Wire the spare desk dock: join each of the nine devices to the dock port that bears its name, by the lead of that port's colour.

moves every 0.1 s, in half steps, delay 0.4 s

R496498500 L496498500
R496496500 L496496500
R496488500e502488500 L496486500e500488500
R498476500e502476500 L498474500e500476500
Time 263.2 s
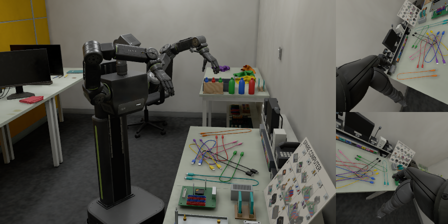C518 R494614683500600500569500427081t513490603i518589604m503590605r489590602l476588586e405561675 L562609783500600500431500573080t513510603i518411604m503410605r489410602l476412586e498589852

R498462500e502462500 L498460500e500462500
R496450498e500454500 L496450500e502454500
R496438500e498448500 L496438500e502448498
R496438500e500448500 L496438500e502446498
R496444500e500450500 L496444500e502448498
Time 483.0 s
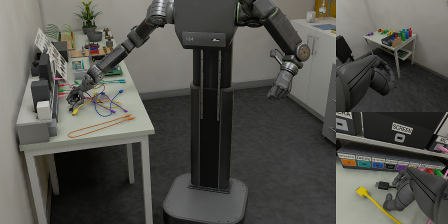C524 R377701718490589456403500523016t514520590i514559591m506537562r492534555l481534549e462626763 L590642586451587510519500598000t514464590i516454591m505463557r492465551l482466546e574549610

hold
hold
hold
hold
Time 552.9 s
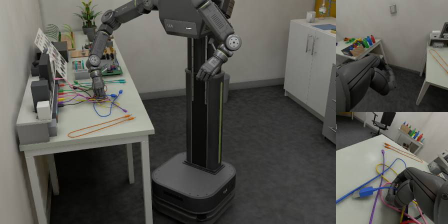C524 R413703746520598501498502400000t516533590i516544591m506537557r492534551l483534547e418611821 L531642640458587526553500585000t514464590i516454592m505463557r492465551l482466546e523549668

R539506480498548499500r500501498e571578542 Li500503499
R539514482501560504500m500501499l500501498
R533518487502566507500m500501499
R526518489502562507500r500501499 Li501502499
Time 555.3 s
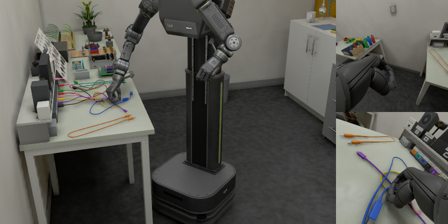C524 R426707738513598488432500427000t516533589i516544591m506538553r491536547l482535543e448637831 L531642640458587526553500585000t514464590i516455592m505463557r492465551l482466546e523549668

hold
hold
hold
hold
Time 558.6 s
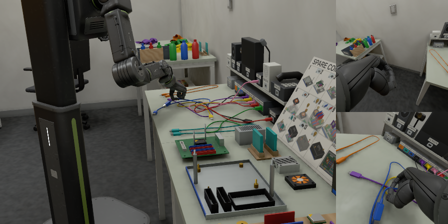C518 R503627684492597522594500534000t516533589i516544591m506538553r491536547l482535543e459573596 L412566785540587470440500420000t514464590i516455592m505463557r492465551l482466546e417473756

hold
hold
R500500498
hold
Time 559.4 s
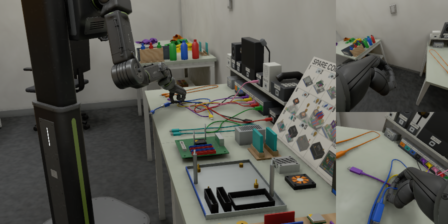C518 R503630684493598520594500534000t516533589i516544591m506538553r491536547l482535543e459573597 L412566785540587470440500420000t514464590i516455592m505463557r492465551l482466546e417473756

hold
hold
hold
Li500501499
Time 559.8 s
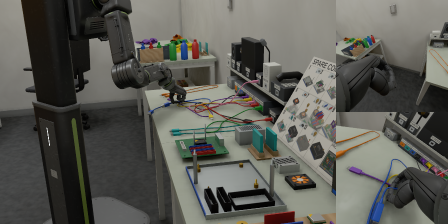C518 R503630684493598520594500534000t516533589i516544591m506538553r491536547l482535543e459573597 L412566785540587470440500420000t514464590i516455592m505463557r492465551l482466546e417473756

hold
hold
Li500502499
hold
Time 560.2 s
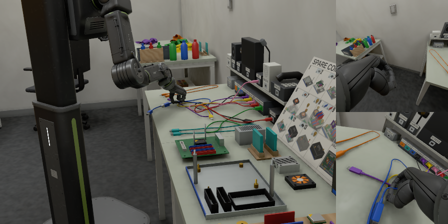C518 R503630684493598520594500534000t516533589i516544591m506538553r491536547l482535543e459573597 L412566785540587470440500420000t514464590i516455592m505463557r492465551l482466546e417473756

hold
hold
hold
hold
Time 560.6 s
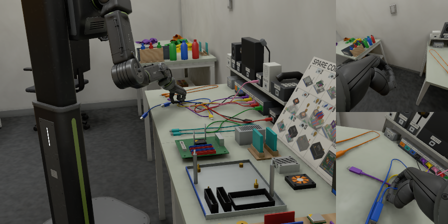C518 R503630684493598520594500534000t516533589i516544591m506538553r491536547l482535543e459573597 L412566785540587470440500420000t514464590i516454592m505463557r492465551l482466546e417473756

R501500484500498498500
R502502468500494498500
R504504456500492500500
R505508454500490500500
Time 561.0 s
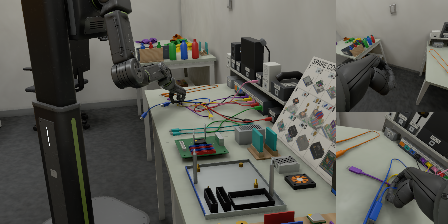C518 R503630684493598520594500534000t516533589i516544591m506538553r491536547l482535543e459573597 L412566785540587470440500420000t514464590i516454592m505463557r492465551l482466546e417473756

R506508458500488500500
R505508464500488500500
R503506476
R500502488500496500500
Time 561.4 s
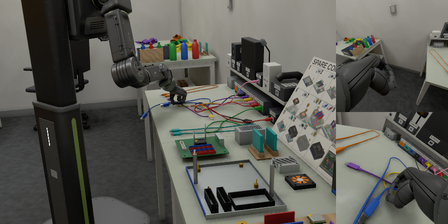C518 R504630679493598519593500537000t516533589i516544591m506538553r491536547l482535543e460569591 L412566785540587470440500420000t514464590i516454592m505463557r492465551l482466546e417473756

hold
hold
hold
hold
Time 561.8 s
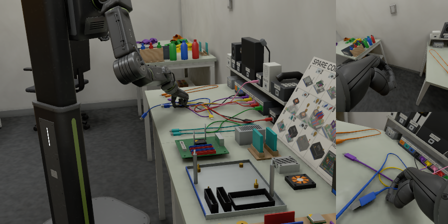C518 R505631674491598519590500543000t516533589i516544591m506538553r491536547l482535543e462566587 L412566785540587470440500420000t514464590i516454592m505463557r492465551l482466546e417473756

Rt501515491i503486490r500500501
Rt499504497i501497497m500499504r500499503l500500502
Rt498492501i499510500m500499508r501498507l501497504
Rt498487502i498514501m500500507r500499505l501498506
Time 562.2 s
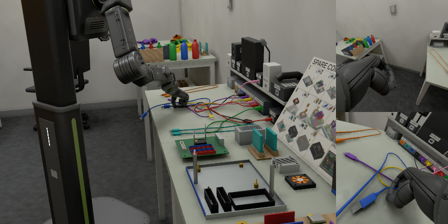C518 R505631673491598519590500543000t516533589i516544591m506538553r491536547l482535543e463566587 L412566785540587470440500420000t514464590i516454592m505463557r492465551l482466546e417473756

Rt499486502i498515501m500500505r500499504
Rt500492500i498512501m500500503r500500502l500500503
Rt500498500i498509501r500500502
Rr500500502
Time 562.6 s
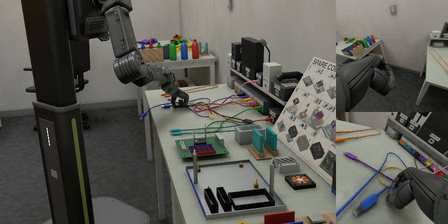C518 R504632673491598519590500543003t515527590i516551590m506536560r492534552l482533547e463566587 L412566785540587470440500420000t514464590i516454592m505463557r492465551l482466546e417473756

hold
Ri499501501
Re484508507
Ri500499501e448522518
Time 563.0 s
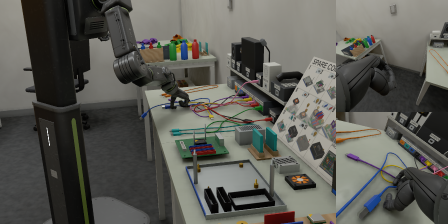C518 R504631673491598519590500543016t514520591i514562591m506536562r492534555l482533550e462566587 L412566785540587470440500420000t514464590i516454592m505463557r492465551l482466546e417473756

Re416534533
Ri500499501e401540546
Ri500498501e397538559
Re401534570
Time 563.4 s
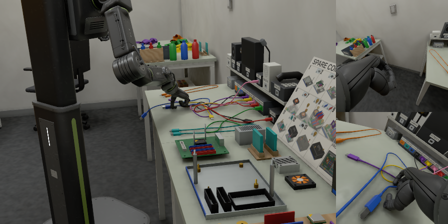C518 R505631673491598519590500543016t514520591i514561591m506536563r492534556l482533550e459567588 L412566785540587470440500420000t514464590i516454592m505463557r492465551l482466546e417473756

Ri500498500e405528581
R498494498500498500500i500498500e431520564
R498476498504496503500e471506523
R497458493506490503500i500498500e509492477
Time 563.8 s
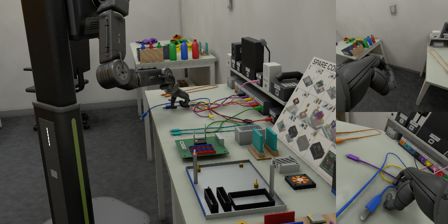C518 R505631673491598519590500543015t514520591i514560592m506536563r492534556l482533550e442574597 L412566785540587470440500420000t514464590i516454592m505463557r492465551l482466546e417473756

R498444481509482504500i500500499e534476439
R494434466513470507500e557456407
R491422451516456511500e583428378
R489420431516446513500e605394359
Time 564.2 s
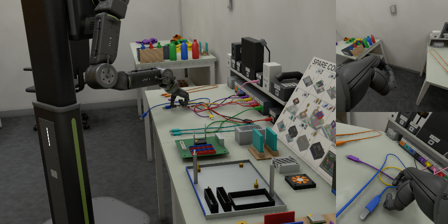C518 R504628673490597521589500546014t514520591i514558592m506536563r492534556l482533550e434575602 L412566785540587470440500420000t514464590i516454592m505463557r492465551l482466546e417473756

R492428405514440513500e611362359
R500442384510442512500e594354384
R509458371506446509500e540400430
R513470370505450507500e488464475
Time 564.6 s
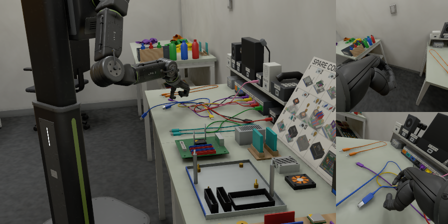C518 R503615665479595524576500565014t514520591i514558591m506536563r492534556l482533550e447564583 L412566785540587470440500420000t514464590i516454592m505463557r492465551l482466546e417473756

R512478376505454505500e472502499
R508482394505462505500e488500500
R505488420503472505500e505492497
R504492448501482504500
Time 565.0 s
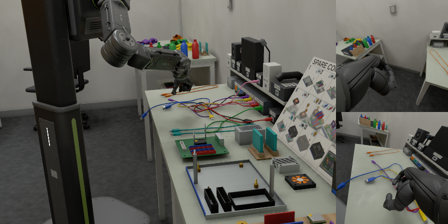C518 R504606640465592518546500589014t514520591i514558591m506536563r492534556l482533550e455545567 L412566785540587470440500420000t514464590i516454592m505463557r492465551l482466546e417473756

R501496474500490502500
hold
hold
hold
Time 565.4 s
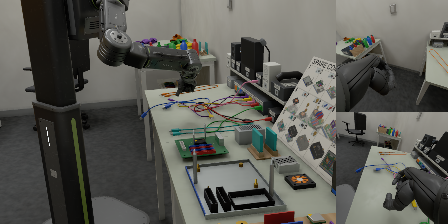C518 R505604628460591514532499595014t514520591i514558591m506536563r492534556l482533550e454545567 L412566785540587470440500420000t514464590i516454592m505463557r492465551l482466546e417473756

hold
hold
R496500499
hold
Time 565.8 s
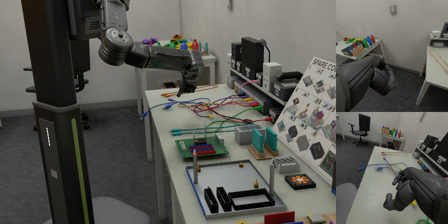C518 R505604627460591513530499595014t514520591i514558591m506536563r492534556l482533550e454544567 L412566785540587470440500420000t514464590i516454592m505463557r492465551l482466546e417473756

hold
hold
hold
hold
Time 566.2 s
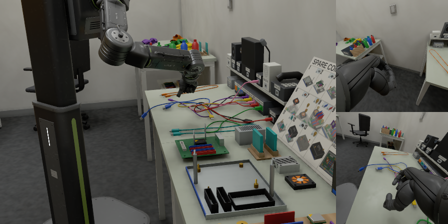C518 R505604626460591513530500595014t514520591i514558591m506536563r492534556l482533550e454544567 L412566785540587470440500420000t514464590i516454592m505463557r492465551l482466546e417473756

hold
hold
hold
hold
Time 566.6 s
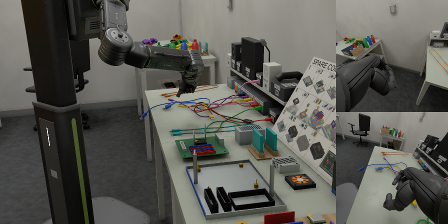C518 R505604626460591513530500595014t514520591i514558591m506536563r492534556l482533550e454544567 L412566785540587470440500420000t514464590i516454592m505463557r492465551l482466546e417473756

hold
hold
hold
B501501500
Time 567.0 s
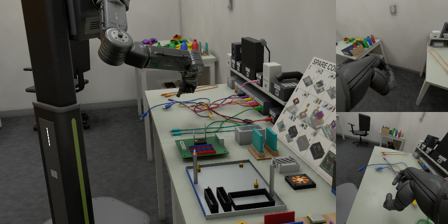C518 R505604626460591513530500595014t514520591i514558591m506536563r492534556l482533550e454544567 L412566785540587470440500420000t514464590i516454592m505463557r492465551l482466546e417473756

B505507500
B512516500
B520525500
B527533501
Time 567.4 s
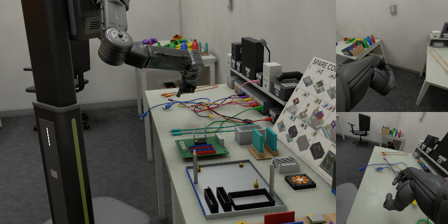C518 R505604627460591513530499595014t514520591i514558591m506536563r492534556l482533550e454544567 L412566785540587470440500420000t514464590i516454592m505463557r492465551l482466546e417473756

B533540501
B537546501
B539550501
B540551501
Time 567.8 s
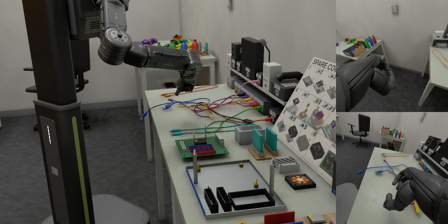C518 R502604641460591513530499595014t514520591i514558591m506536563r492534556l482533550e452544579 L409566800540587470440500420000t514464590i516454592m505463557r492465551l482466546e414473769

B541551501
B540550501
B537546500
B533541500
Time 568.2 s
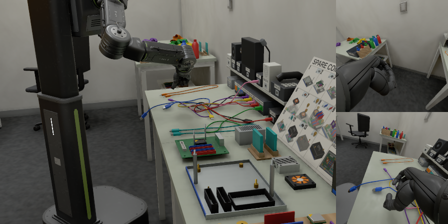C518 R499604666460591513530500595014t514520591i514558591m506536563r492534556l482533550e448544606 L405566824540587470440500420000t514464590i516454592m505463557r492465551l482466546e410473795

B527535501
B521527501
B514518500
B507509500
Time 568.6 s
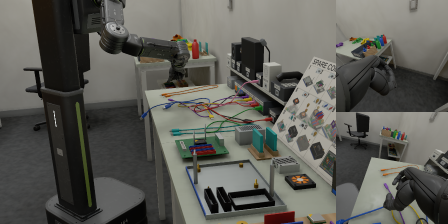C518 R494604692460591513530500596014t514520591i514558591m506536563r492534556l482533550e444544631 L401566850540587470440500420000t514464590i516454592m505463557r492465551l482466546e406473820

hold
hold
hold
hold
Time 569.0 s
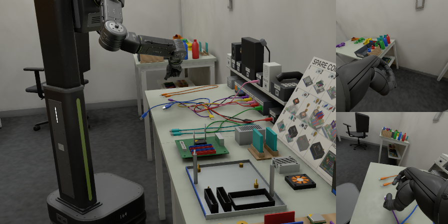C518 R492604703460591513529500596014t514520591i514558591m506536563r492534556l482533550e442544642 L398566861540587470440500420000t514464590i516454592m505463557r492465551l482466546e404472831

hold
hold
hold
hold
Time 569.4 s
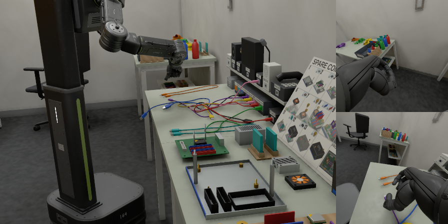C518 R493604702460591513530499596014t514520591i514558591m506536563r492534556l482533550e442544642 L399566859540587470440500420000t514464590i516454592m505463557r492465551l482466546e404473831

hold
hold
hold
R500502492494496499500t500501500
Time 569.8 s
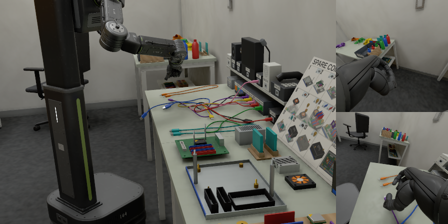C518 R493604702460591513529499596014t514520591i514558591m506536563r492534556l482533550e442544642 L399566860540587470440500420000t514464590i516454592m505463557r492465551l482466546e404473831

R500506480489492496500
R501514464479484492500
R504520450472476488500
R506528436464468485500
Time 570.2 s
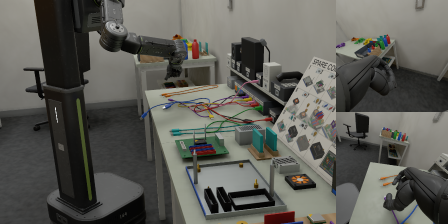C518 R493604702460591512529500596014t514520591i514558591m506536563r492534556l482533550e443544642 L399566860540587470440500420000t514464590i516454592m505463557r492465551l482466546e404473831

R506532426459462480500
R505536420458458477500
R503538421458458476500e510478492
R498542435461460478500e498500500
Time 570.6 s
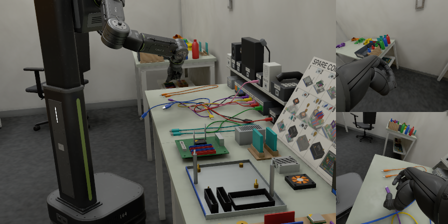C518 R494609691467594488514517598014t514521591i514558591m506536563r492534556l482533550e446540640 L399566860540587470440500420000t514464590i516454592m505463557r492465551l482466546e404473831

R496542448465466481500
R494534466474474485500
R496522479484482489500
R496512489491490494500
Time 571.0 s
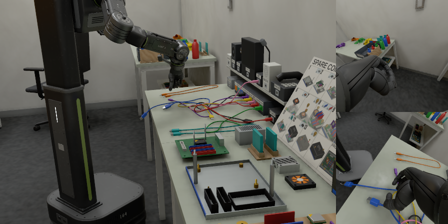C518 R496615678484591462496538593014t514521591i514558591m506536563r492534556l482533550e448536639 L399566860540587470440500420000t514464590i516454592m505463557r492465551l482466546e404473831

hold
hold
hold
hold
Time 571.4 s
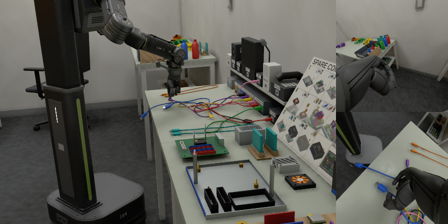C518 R495620673497586449487550586014t514521591i514558591m506536563r492534556l482533550e448537639 L399566860540587470440500420000t514464590i516454592m505463557r492465551l482466546e404473831

R494512497500500498500
R493526495e482524509
R491534492501498496500e473538515
R491534494e477536514
R491530494
R493526493
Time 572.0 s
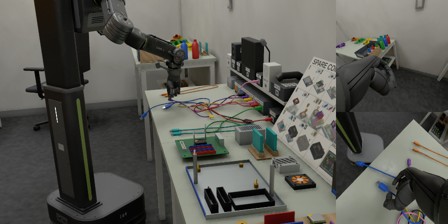C518 R495622672497586449487550586014t514521591i514558591m506536563r492534556l482533550e448538640 L399566860540587470440500420000t514464590i516454592m505463557r492465551l482466546e404473831

hold
R498506498
Ri500500501
hold
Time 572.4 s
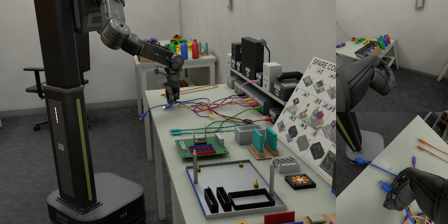C518 R494628671499586449487550586014t514521591i514558591m506536563r492534556l482533550e445543642 L399566860540587470440500420000t514464590i516454592m505463557r492465551l482466546e404473831

hold
hold
R499502496500506498500
R499502496503512494500
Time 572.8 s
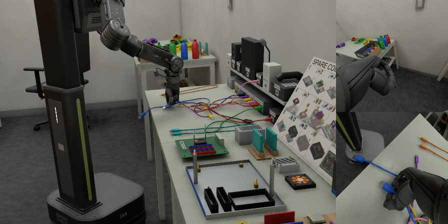C518 R494629671499586450487550586013t514521591i514557591m506536563r492534556l482533550e445543642 L399566860540587470440500420000t514464590i516454592m505463557r492465551l482466546e404473831

R499500494504518489500i500502502
R499500494505522485500e452518507
R499500496505522487500i499502501e449524512
R498500498504518489500e456526516
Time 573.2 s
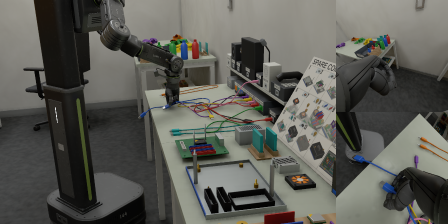C518 R494629671498587451490549587013t514521591i515557591m506536563r492534556l482533550e443544642 L399566860540587470440500420000t514464590i516454592m505463557r492465551l482466546e404473831

hold
hold
hold
Rt500503500i500497500
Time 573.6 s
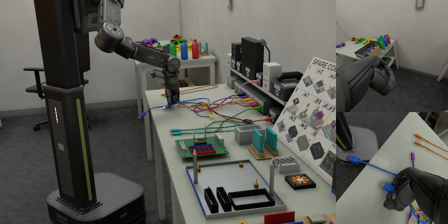C518 R494629671499589454503546589013t514521591i514558592m506536563r492534556l482533550e435547643 L399566860540587470440500420000t514464590i516454592m505463557r492465551l482466546e404473831

Rt500505500i501494500
hold
Ri501494499
Ri500494500
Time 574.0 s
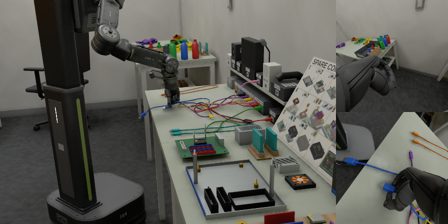C518 R494629671500589454507546589013t514522591i514558592m506536563r492534556l482533550e434548644 L399566860540587470440500420000t514464590i516454592m505463557r492465551l482466546e404473831

Rt500498499i500498499
Rt501508495i502490494m500500499r500500499l500500499
Rt502519489i504482487m500500497r500500497l500500498
Rt504525484i506477482l501500498
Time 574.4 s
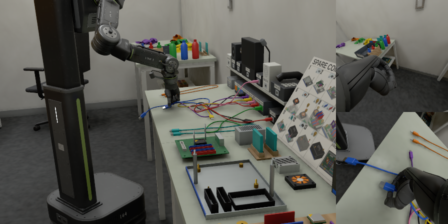C518 R494629671500589454507546589006t514526591i515552592m506536563r492534556l482533550e434548644 L399566860540587470440500420000t514464590i516454592m505463557r492465551l482466546e404473831

Rt503524485i505478484m500500497l501501498
R498496500i505478483m500500497r500500498l501501498
R498484500t503523486i506477482r500500498
R498470500t503523485m500500497r500500498l500500498
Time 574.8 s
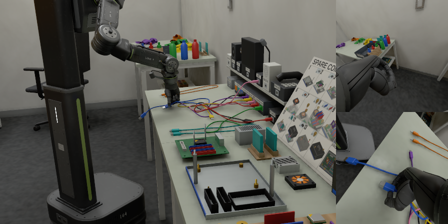C518 R494629671500589454507546589004t515526590i515549591m506537561r492534554l482533549e434548644 L399566860540587470440500420000t514464590i516454592m505463557r492465551l482466546e404473831

R497452504502506502500
R498444510505514505500t503523485i506476481m500500497r500500498l500500498
R502454523515530509500
R503470535524544515500
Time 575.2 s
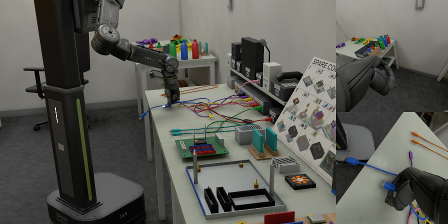C518 R494628671500589454507546589002t515528589i515549592m506537557r492534551l482534546e434546643 L399566860540587470440500420000t514464590i516454592m505463557r492465551l482466546e404473831

R503482545531554516500m500501498r500501498l500501498
R505486548533560517500
R507488548536562513500
R509488549535562511500
